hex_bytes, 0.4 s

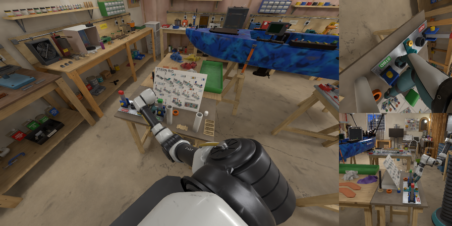R -91 601 579, 57 75 34, -82 50 28, 96, tips 15 -12 123, 23 105 124, 5 102 126, -10 40 66, -21 39 59. Base. Head -41 47. Camera 1546, 0 73 68, 100 0 0

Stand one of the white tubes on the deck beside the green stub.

7B27B475877C85A8240EE7FF86581581378080B7FF78A801800800800800800800800800800800800
